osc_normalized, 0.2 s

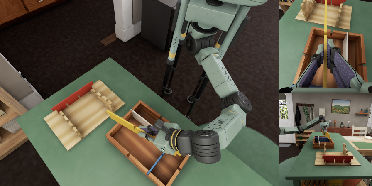R 774 -63 1008, -8 -74 -66, -99 10 0, 5. Camera 986 11 1620, -50 -22 -84, -42 91 1

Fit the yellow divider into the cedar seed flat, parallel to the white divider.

[0.008, 0.130, -0.076, -0.001, -0.002, -0.178, 1.00]
